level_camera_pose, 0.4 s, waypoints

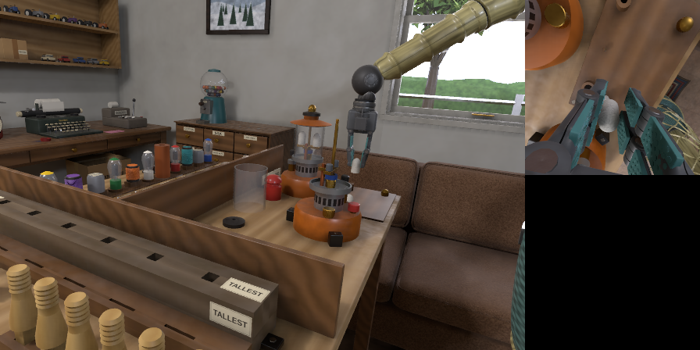R 298 219 1020, 0 100 -1, 94 0 -35, 24. Camera 358, 1 27 96, 100 -5 0
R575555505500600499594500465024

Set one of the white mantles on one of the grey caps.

R558535479500600499594500465021
